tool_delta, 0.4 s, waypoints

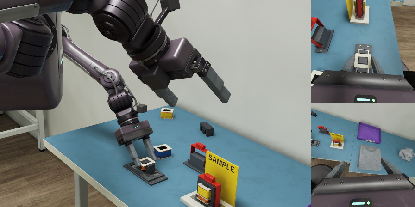R 78 266 740, 62 73 29, 69 -33 -65, 110. L -14 664 1244, 41 75 -51, -78 1 -62, 49. Base. Camera 709, 1 35 93, 100 -3 0

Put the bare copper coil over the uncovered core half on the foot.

R500500500500500500500 L496500504500500500495
